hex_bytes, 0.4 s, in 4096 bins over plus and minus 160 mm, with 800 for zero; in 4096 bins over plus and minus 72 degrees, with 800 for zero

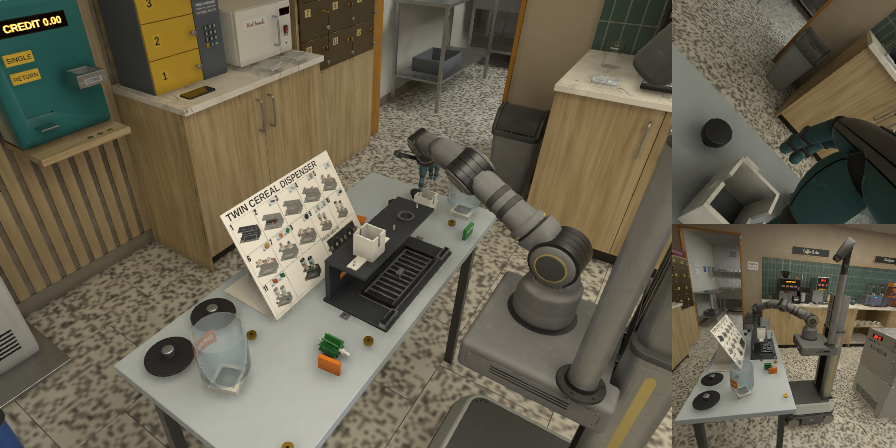R 288 778 1342, 0 100 -1, 58 1 82, 78, tips 12 -6 104, 20 85 105, 6 84 105. Base. Camera 887, -1 57 82, 100 1 0

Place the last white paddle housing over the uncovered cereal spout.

808816883800800800091800800800800800800800800800800800800
